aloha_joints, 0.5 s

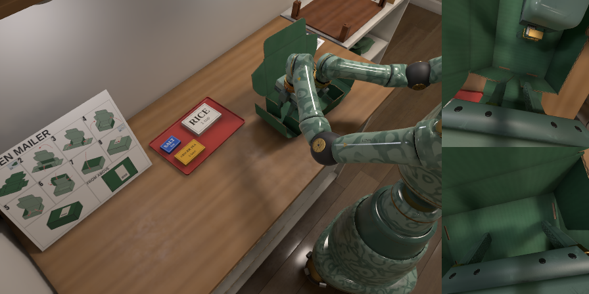R joints 39 -7 -39 63 39 -102 72, 524 -20 17, 25 -1 -97, -5 -100 0, 106. L joints 48 15 -46 78 80 -122 -13, 520 135 84, 9 0 -100, -99 7 -9, 35. Torso joints 432. Base. Camera 99 878 989, 42 -41 -81, -71 -71 0
[0.844, 0.264, -0.803, 1.366, 1.391, -2.136, -0.219, 0.32, 0.683, -0.118, -0.676, 1.105, 0.686, -1.784, 1.265, 0.96, 0.432, 0.000, 0.000, 0.000]

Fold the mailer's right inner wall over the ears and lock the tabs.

[0.841, 0.256, -0.805, 1.334, 1.373, -2.108, -0.249, 0.34, 0.653, -0.149, -0.545, 1.403, 0.801, -2.202, 1.391, 0.79, 0.431, 0.000, 0.000, 0.000]
